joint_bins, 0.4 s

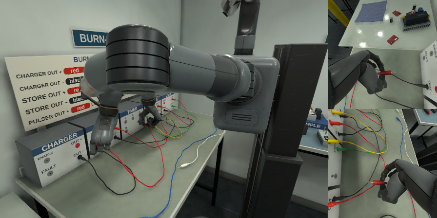R joints 85 39 -84 100 -92 91 43, 444 -10 132, 49 16 -86, -67 -57 -49, 0, tips 17 33 107, 25 54 108, 6 45 63, -14 43 57. L joints 87 80 -92 109 -97 81 -16, 515 249 154, 36 -29 -88, 31 -86 41, 0, tips 17 -34 107, 25 -56 108, 6 -45 64, -14 -43 56. Torso joints 671. Base. Camera 130 707 495, 27 -90 -33, -96 -29 0

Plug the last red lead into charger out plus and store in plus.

135 87 130 75 125 124 104 0 128 130 128 128 127 127 128 128 128 128 128 128 119 133 130 98 134 108 74 0 128 128 128 128 128 128 128 128 128 128 128 128 128 128 128 128
